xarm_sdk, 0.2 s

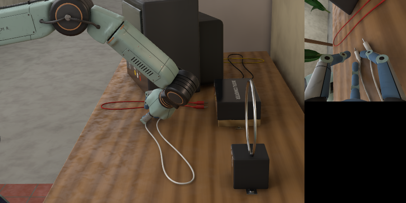R 500 192 26, -44 69 -57, 31 -47 -82, 28, tips 0 -22 146, 19 11 147, -19 11 147. Base. Camera 649 -1134 569, -10 93 -35, 99 8 -6
arm.set_servo_cartesian([500.3, 191.7, 26.1, -124.5, -0.2, 32.7])
arm.set_gripper_position(168)
arm.move_thumb(0.0, -21.7, 146.3)
arm.move_index(19.1, 11.0, 147.0)
arm.move_middle(-19.1, 11.3, 146.8)
base.move(0.0, 0.0, 0.0)

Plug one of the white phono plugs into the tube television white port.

arm.set_servo_cartesian([500.5, 191.7, 21.5, -124.5, -0.2, 32.7])
arm.set_gripper_position(170)
arm.move_index(19.3, 11.5, 146.1)
arm.move_middle(-19.5, 10.9, 146.2)
base.move(0.1, -0.1, 0.0)
